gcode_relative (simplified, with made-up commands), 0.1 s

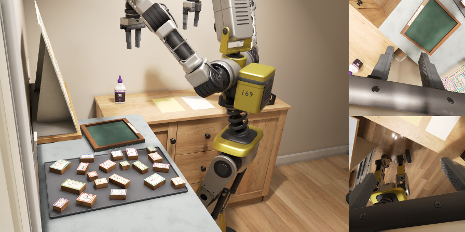R 387 -254 451, 0 0 -100, 0 -100 0, 110. L 457 138 400, -5 1 -100, 11 99 0, 43. Base. Camera -419 1330 756, 43 -80 -42, -86 -50 7

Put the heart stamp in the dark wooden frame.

T2 G91 G1 X-3.8 Y17.1 Z-21.4 A0.0 B0.8 C-1.2 S42.5
